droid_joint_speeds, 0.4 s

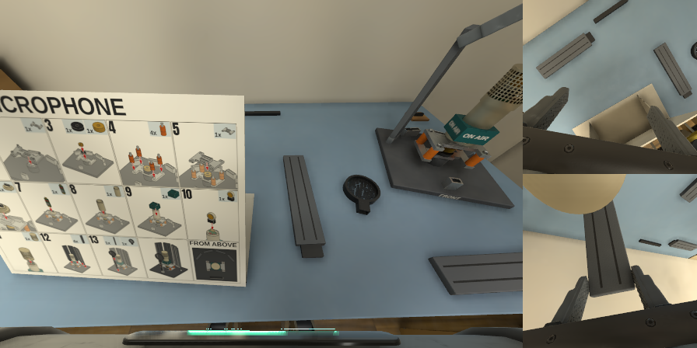R joints 130 67 -112 70 126 -74 143, 538 -406 273, 53 46 -71, -64 76 1, 59. L joints 135 37 -98 74 121 -103 -3, 464 197 361, 18 -18 -97, -71 -70 0, 110. Torso joints 290. Base. Head 0 50. Camera 117 0 359, 64 0 -77, 0 -100 0

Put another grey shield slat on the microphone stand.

[0.03, -0.06, 0.04, -0.09, 0.00, -0.08, 0.01, 0.46, 0.00, 0.00, 0.00, 0.00, 0.00, 0.00, 0.00, 0.00, 0.000, 0.000, 0.000, 0.000, 0.00, 0.00]
